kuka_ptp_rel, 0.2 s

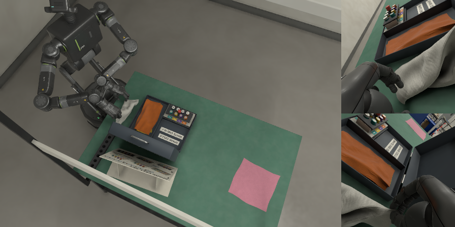R joints 66 56 -71 108 48 -62 43, 522 -235 923, 6 -3 -100, 97 23 5, 0, tips 16 42 122, 23 55 125, 6 54 124, -10 43 56, -22 41 51. L joints 73 -7 -102 88 36 -104 131, 425 -96 845, 14 -3 -99, -83 -54 -10, 40, tips 15 -20 124, 24 -75 125, 6 -74 125, -10 -40 66, -21 -39 60. Torso joints 311. Base. Camera 1309 -639 2564, -28 35 -90, 79 61 -1

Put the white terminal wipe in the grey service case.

R: PTP_REL {A1 -0.54, A2 0.17, A3 0.00, A4 -0.26, A5 0.02, A6 0.98, A7 0.07}
L: PTP_REL {A1 -2.23, A2 -0.80, A3 0.89, A4 -2.48, A5 -1.66, A6 -0.69, A7 -1.20}
L: GRIP(39.7)
